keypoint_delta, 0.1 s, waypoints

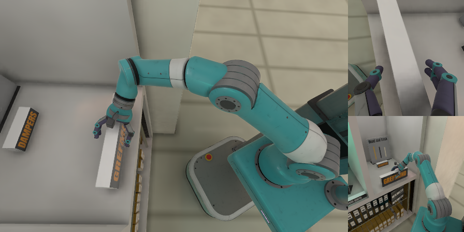R -166 556 165, -35 73 -59, -94 -23 26, 82, tips 0 -53 122, 10 44 124, -10 44 124. Camera 641, 5 91 41, 100 -6 0

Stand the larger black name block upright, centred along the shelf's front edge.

R507463501522505492477493505t500488500i500517500m500517500
